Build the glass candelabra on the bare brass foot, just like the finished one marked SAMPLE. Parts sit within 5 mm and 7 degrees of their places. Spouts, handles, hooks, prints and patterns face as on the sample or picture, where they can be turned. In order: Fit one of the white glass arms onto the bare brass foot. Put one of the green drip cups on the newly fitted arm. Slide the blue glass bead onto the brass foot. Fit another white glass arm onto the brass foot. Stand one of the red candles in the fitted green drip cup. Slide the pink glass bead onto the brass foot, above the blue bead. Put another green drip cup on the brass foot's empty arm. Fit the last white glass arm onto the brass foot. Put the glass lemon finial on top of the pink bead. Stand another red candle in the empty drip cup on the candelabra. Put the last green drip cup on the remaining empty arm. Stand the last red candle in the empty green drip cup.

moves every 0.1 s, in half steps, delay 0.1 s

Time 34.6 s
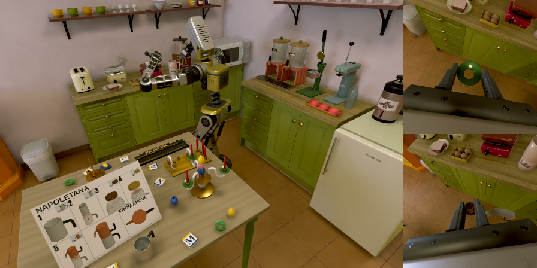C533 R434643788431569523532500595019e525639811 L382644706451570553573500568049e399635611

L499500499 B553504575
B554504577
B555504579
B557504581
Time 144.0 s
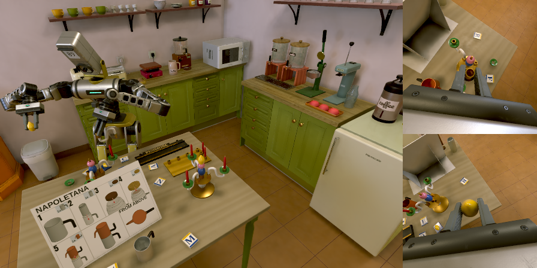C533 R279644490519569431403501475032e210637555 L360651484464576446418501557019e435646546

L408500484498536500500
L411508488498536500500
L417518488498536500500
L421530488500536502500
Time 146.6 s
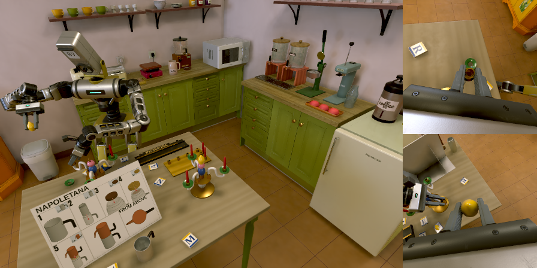C533 R279644490519569431403501475032e210637555 L321688476436575488483502599019e406663532

L500512500
L500512500
L500510500
L500508500
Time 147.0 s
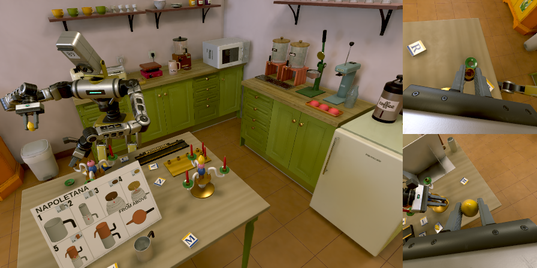C533 R279644490519569431403501475032e210637555 L321691476435575488483501599019e406664533

hold
hold
L500500500500500500516
hold
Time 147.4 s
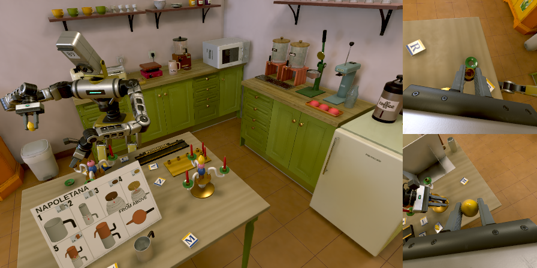C533 R279644490519569431403501475032e210637555 L321692476436576488483502599019e406664533

hold
hold
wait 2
R514504497500498500500 L511486502
R531508491500496500500 L522470505
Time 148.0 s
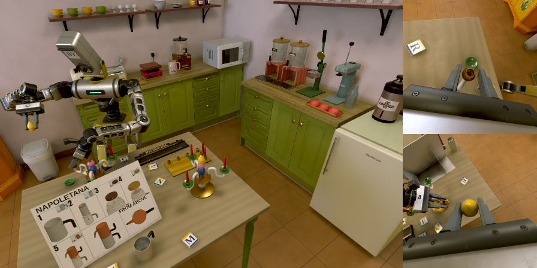C533 R279644490519569431403501475032e210637555 L321692476436575488483502599035e406664533

R556516483500494500500 L539450507
R575522477500492500500 L552434511500496500495
R588526473500488500500 L559424515500490500500
R592526472498488500500 L562420520500482502500
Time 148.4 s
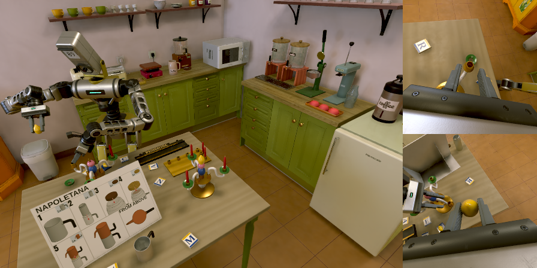C533 R290647486522570432405501470032e216638546 L328682477436575486482502598030e413660534

R594526472498488500500 L567422523500474502500
R594528472500488500500 L569428525500468500500
R594528472500488500500 L575444530500466500500
R594528472498488499500 L582458534500464502500
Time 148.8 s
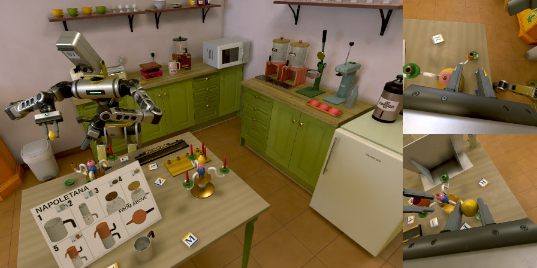C533 R311653480528570434408500462032e231642534 L343665482439575475464502593030e426654539

R594526472498488499500 L589468537500464502500
R594526472500488500500 L591476538500464500500
R594526472500488500500 L593486540502464500500
R592528472498488500500 L597490539500464502500
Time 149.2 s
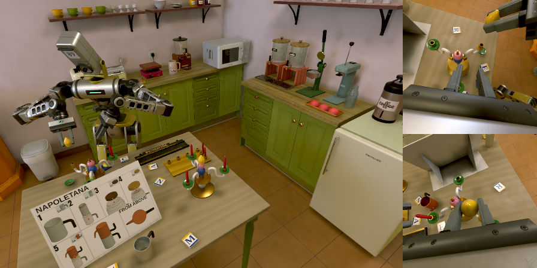C533 R331659474533570436411500454032e247644526 L362657490448574458440502580030e441650553

R582536475498490499500e564504485 L598494541500464502500
R569540480500492498500e554510492 L598496543500464500500
R542538486500494498500 L598500543500466500500
R519532494 L600504542500466500500
